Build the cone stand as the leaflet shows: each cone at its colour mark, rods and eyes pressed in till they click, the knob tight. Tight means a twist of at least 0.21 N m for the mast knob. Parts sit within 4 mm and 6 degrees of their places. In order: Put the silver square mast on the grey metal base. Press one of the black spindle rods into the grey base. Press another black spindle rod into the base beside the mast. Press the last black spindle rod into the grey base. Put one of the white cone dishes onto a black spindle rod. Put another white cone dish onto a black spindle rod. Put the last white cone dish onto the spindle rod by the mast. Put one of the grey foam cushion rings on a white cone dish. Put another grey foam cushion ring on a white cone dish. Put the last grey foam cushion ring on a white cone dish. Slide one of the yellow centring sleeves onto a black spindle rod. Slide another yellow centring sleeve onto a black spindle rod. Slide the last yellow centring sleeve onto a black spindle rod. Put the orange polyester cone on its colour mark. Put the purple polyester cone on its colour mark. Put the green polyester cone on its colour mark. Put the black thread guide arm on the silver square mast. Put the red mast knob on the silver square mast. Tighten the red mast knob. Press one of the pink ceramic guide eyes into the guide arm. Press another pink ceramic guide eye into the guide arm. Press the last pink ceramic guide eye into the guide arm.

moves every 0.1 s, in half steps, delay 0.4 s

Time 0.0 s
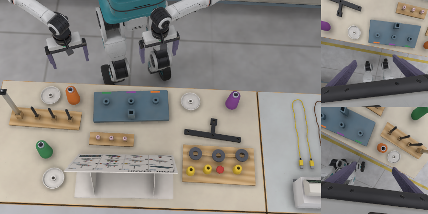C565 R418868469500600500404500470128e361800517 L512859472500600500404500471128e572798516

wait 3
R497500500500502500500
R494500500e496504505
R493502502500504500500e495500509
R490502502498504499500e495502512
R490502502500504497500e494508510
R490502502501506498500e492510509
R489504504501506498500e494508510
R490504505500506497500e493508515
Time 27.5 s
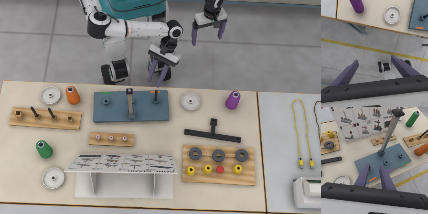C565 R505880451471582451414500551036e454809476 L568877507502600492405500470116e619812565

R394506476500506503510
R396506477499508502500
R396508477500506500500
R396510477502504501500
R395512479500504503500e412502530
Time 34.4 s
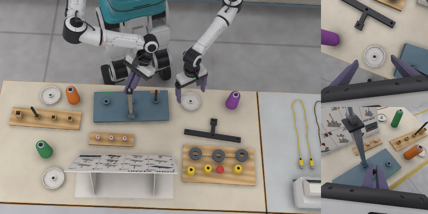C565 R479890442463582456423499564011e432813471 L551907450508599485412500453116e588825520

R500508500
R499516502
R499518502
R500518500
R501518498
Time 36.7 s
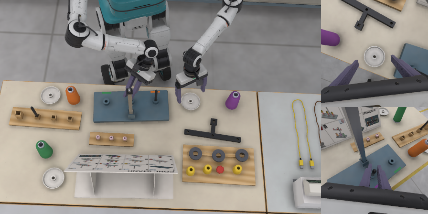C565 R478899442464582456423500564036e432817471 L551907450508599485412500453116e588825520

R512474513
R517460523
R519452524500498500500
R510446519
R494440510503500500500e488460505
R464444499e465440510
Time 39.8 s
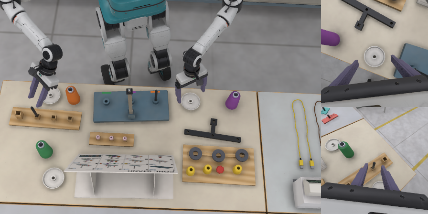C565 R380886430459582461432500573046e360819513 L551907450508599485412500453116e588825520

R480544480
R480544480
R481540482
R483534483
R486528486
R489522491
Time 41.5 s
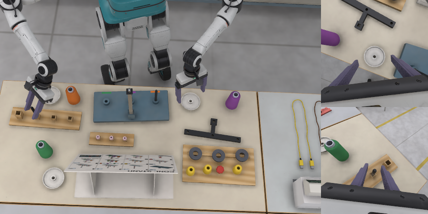C565 R372902423459582461432500573037e362820508 L551907450508599485412500453116e588825520

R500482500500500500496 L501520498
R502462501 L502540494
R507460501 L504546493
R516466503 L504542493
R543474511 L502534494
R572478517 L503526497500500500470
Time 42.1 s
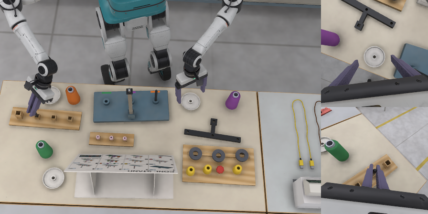C565 R372899423459582461432500573011e361819510 L551910450508599485412500453116e588827520

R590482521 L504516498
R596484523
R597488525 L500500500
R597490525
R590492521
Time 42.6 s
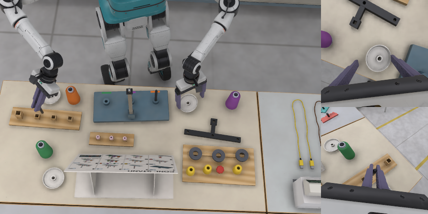C565 R384891426458582461432500573011e364817505 L552920449508599485412500453116e586832519

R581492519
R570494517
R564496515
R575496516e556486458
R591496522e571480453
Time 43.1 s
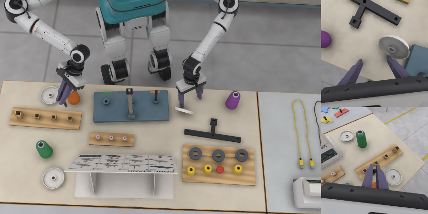C565 R411887432458582461432500573011e376813492 L552920448508599485412500453086e586832519

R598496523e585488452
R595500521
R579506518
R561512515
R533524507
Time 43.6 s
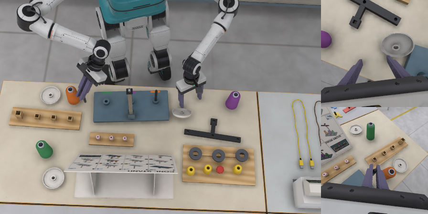C565 R433886438458582461432500573011e393810480 L552920448508599485412500453086e585832519

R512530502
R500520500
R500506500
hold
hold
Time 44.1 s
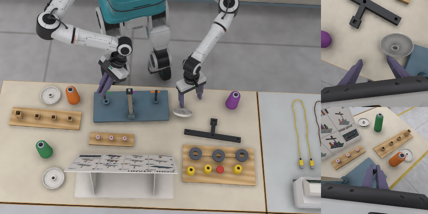C565 R449890441458582461432500573011e406812474 L552920448508599485412500453086e585832519

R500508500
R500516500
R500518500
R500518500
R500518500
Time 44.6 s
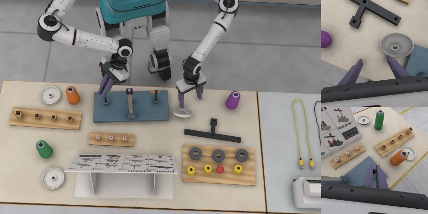C565 R449892441459582461432500573011e406813474 L552920448508599485412500453086e585832519

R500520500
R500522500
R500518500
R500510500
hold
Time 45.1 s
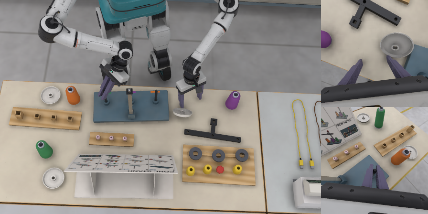C565 R449897441458582461432500573011e407816474 L552920448508599485412500453086e586832519

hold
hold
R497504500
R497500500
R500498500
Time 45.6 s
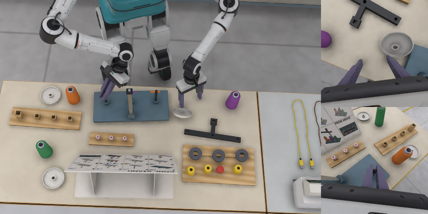C565 R450899441458582461432500573011e408817474 L552920449508599485412500453086e586832519

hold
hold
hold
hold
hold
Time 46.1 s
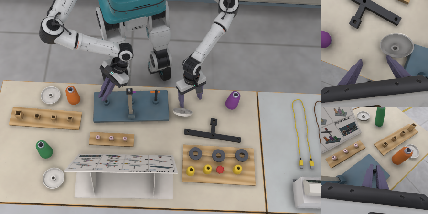C565 R450899441458582461432500573011e408817474 L552920448508599485412500453086e586832519

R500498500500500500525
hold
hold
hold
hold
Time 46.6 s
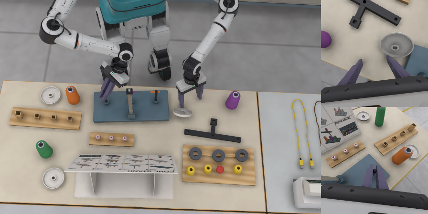C565 R450899441458582461432500573011e408817474 L552920448508599485412500453086e586832519

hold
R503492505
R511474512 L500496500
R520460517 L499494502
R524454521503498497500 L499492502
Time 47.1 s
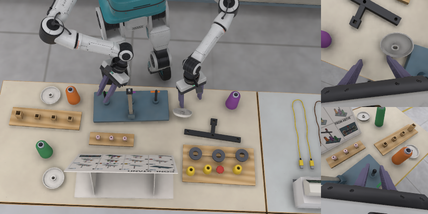C565 R450898441458582461432500573036e408816474 L552920448508599485412500453086e586832519

R514452520507496495500 L500490503
R498444514509496492500 L500488503
R472452508511498491540 L497478503
R438470502511500491540 L496464505
R415492499511502491540 L490456497497496497500
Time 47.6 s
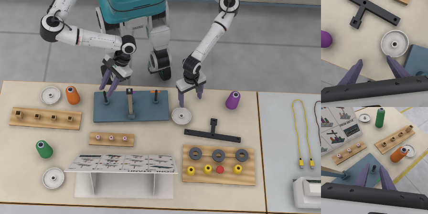C565 R454888446461584462431500572036e408811474 L552918449508599485412500453086e586831519

R406512499509504489540 L478458479491492495500
R402528501511504491540 L466466453487490494530
R401536503511504491540 L456480428485488490500
R404538502509506489500 L452492420485488490500
R405538501508506491500 L460506432488490492500
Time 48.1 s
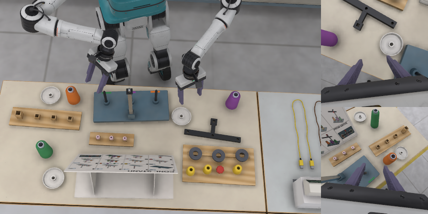C565 R437882447470591470431500572076e385811485 L549909447510598482413500451086e586826519

R407538502509504492500 L478510455491492495500
R407540505509504492500 L493506481
R410546510508504491500 L498502496
R417552524509500489500
R432550534508496491500
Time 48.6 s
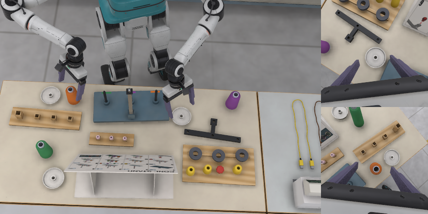C565 R410892447478596481434500575116e365818505 L539907430520594473419500442116e566827510

R453542536505494494500
R474528528504494495500
R490512512
hold
R500500500
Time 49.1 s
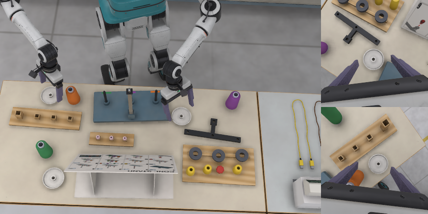C565 R389905454487598488433500574116e356823522 L538907429520594472419500442116e565828510

hold
L500504503500496500500
L499508507500486500500
L498512512500482500500
L499516507500484500500
L503526500500490500500
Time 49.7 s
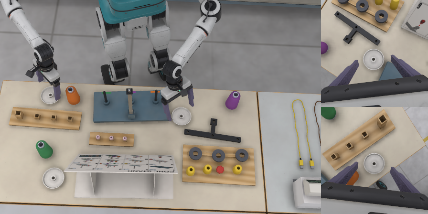C565 R388907456488599488432500573116e355823524 L538907430520594472419500442116e565828510

L509540492
L511544491
L508536491
L506524492
hold
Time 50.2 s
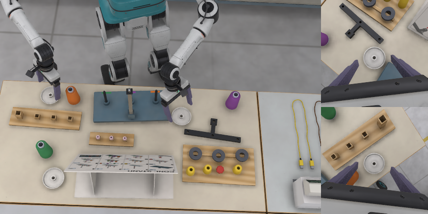C565 R388907456488599488432500573116e355823524 L539913431523594475427500432116e562832509

hold
L500498500500500500470
L500500500
hold
hold
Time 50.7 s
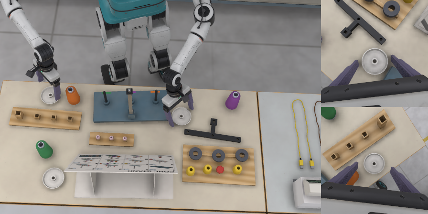C565 R388907456488599488432500573116e355823524 L541920429523594475427500432116e560835509

hold
hold
hold
hold
R498522499 L496476502500500500494
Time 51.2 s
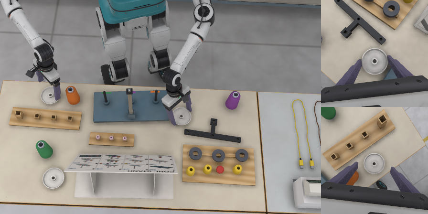C565 R388907456488599488432500573116e355823524 L541920429523594475427500432090e560835509

R495542496 L492448504
R494546495 L482424511
R497540495 L472412518
R495534496 L462406523500502500500
R495526496500500500471 L455408528
R498514499 L451412530503502500500
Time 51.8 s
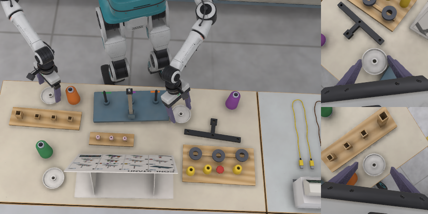C565 R387914455488599489432500573116e356823522 L538910430523594475427500432090e563829509

L447418531503504500500
L439428535500508500500
L434444538500510500500
R500498500500500500494 L436476538501510498500
L447508531502510501500
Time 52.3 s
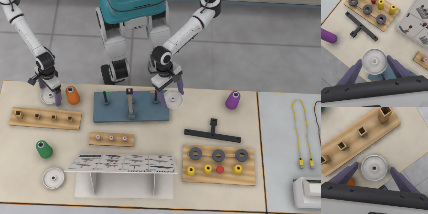C565 R386920454488599489432500573101e357824520 L526885438522594474425500434090e563815509

R500500500 L469528518502508501500
L489536507500506500500
L496526502
hold
hold
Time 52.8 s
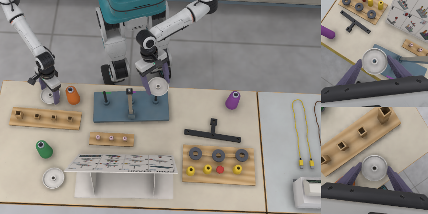C565 R386920454488599489432500573090e357824520 L511880447520594473419500441090e559812508

hold
L501510498
L501520498
L500526497
L498530499
L499540502
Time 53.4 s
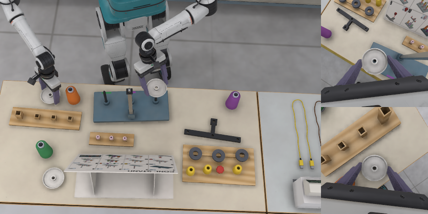C565 R386920454488599489432500573090e357824520 L511884447520594472418500442090e559814508

L502550501
L500556500
L500558500
L500556500
L500550500
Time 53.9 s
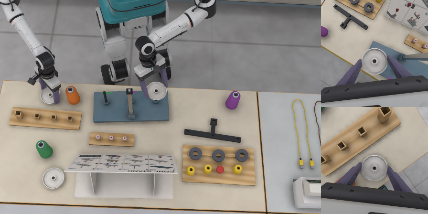C565 R386920455488599489432500573090e357824520 L511893447520594472419500442090e558819508

L500538500
L500528500500500500514
L500514500500500500511
hold
L500500500
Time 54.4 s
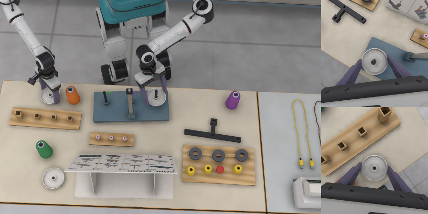C565 R386920454488599489432500573090e357824520 L511908447520594472418500442090e557826507

hold
hold
hold
hold
R501476496 L500482500
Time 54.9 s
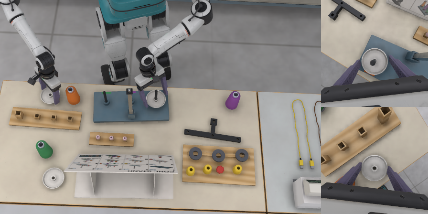C565 R386920454488599489432500573090e357824520 L511911447520594472418500442101e556828508

R502450488 L500462506502502501500
R505430475 L504452527505504504500
R511418462 L510454547510506506500
R525412458 L524458565512508508500
R538414461 L539464575512506508489
R556420471e522476456 L556474573510502506500e543488518
R568428482e527472452 L568484568512500505500
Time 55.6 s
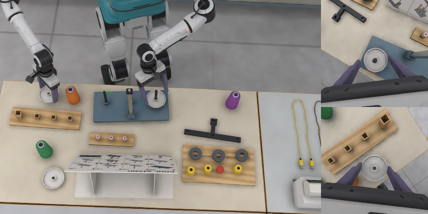C565 R387908450488599489432500573090e357823519 L511903451517595474417500444101e563822509

R577438489e529472454 L579490559509498508500
R585448499 L585494551509496505500
R591454504 L586494547510494503500
R594464506 L586496547509494505500
R599474507 L586496547507496504500
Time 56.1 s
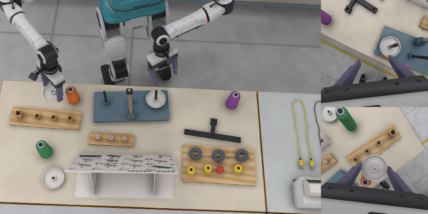C565 R401886442488599489432500573090e363817507 L525895470510598482415500447090e586818519

R601484507 L582494546507496504500
R601496504 L568494537507498504500e545490559
R600506503 L550496527506498502500e529492543
R588520504e563488456 L527498515
R574532502 L509500505
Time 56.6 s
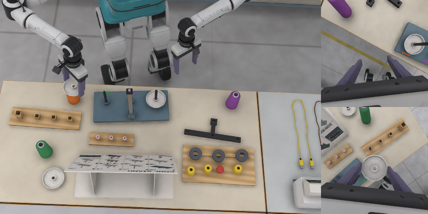C565 R428875444487599489432499573090e376810492 L549893483506599489418499443090e606818537

R544536501
R516536500
R501522498
hold
hold
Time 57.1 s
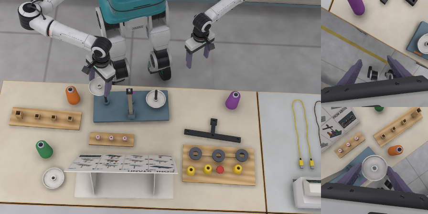C565 R452880445487599489432499573090e392808481 L558892488505600492418499442090e610817543

hold
R500508500
R502518501
R502526501
R500530500
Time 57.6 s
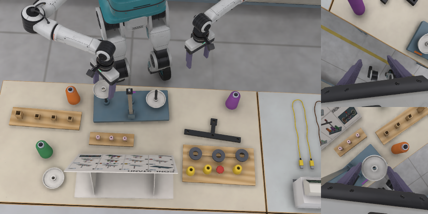C565 R452884445488599489432500573090e392810481 L558892488505600493418500442090e610817543

R500542500
R499552502
R499556502
R499556502
R499554502
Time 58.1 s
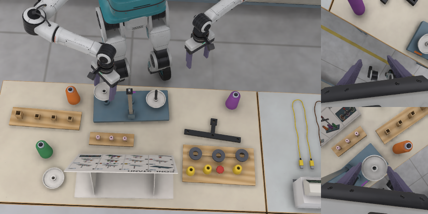C565 R453890445488599489432500573090e392812480 L558892488505600493418500442090e610817543

R499550502e510512495
R499540502e510506495
R499526502500500500514e505512497
R499514502500500500511
hold
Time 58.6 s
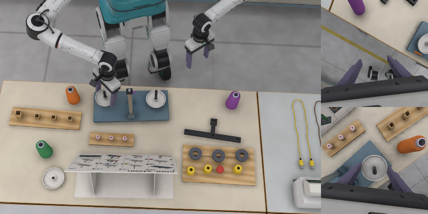C565 R453907445488599488432500573090e394818479 L558893488505600493418500442090e610817543

hold
hold
hold
hold
hold
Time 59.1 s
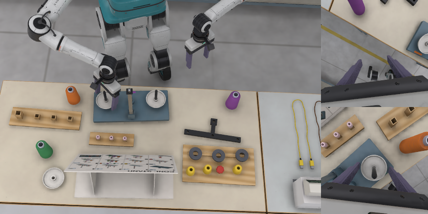C565 R452911445488599488432500573104e394820479 L558893488505600493418500442090e610816543

R500480500
R500456500500500500515
R500434500
R500422500
R500428500
R500444500
R500468500
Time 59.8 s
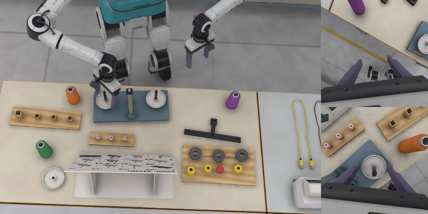C565 R453904445488599488432500573101e393817479 L558892488505600493418500442090e610816543

hold
hold
hold
hold
hold
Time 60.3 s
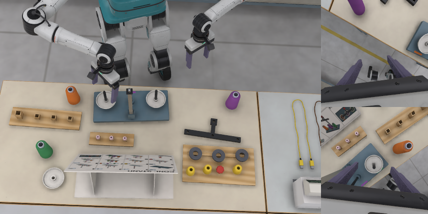C565 R453889445488599488432500573116e392812481 L558892488505600493418500442090e610816543

B504500496
B514500484
B529499468
R498504496 L498502496 B542498453
R497504497 B552497443
B556497438
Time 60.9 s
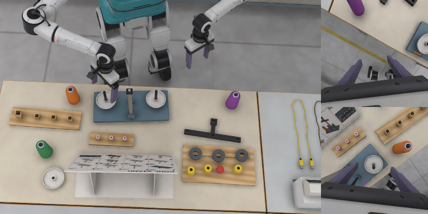C565 R451889444487599488433500574116e391812480 L557892484505600492417499444090e610816538

R498500499 L498500499 B556497438
B551497443
B542498453
B529499467
L502498504500500500500 B515500483
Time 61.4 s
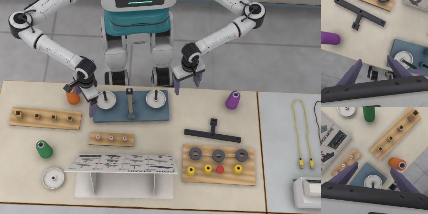C565 R430889428486599491449500586116e380812476 L543892447503600492408500461090e606816496

B508500496
R503498503 L503498503 B515500501
B527500501
B532500500
B524500500
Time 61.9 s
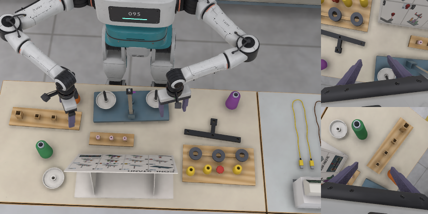C565 R415889418485599493461500592116e370812473 L529892423502600492404500473090e596816457

hold
hold
R500496503
hold
hold
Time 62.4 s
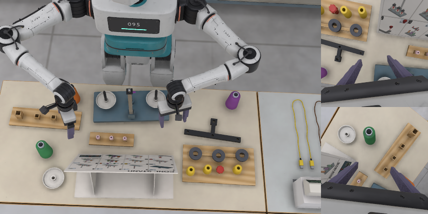C565 R415890406485599494460500592116e370812460 L529893410502600492404500473090e596816445

R500500500
hold
hold
R493496484499490502500 L527504489
R486492464497480503500 L557510480500498500500
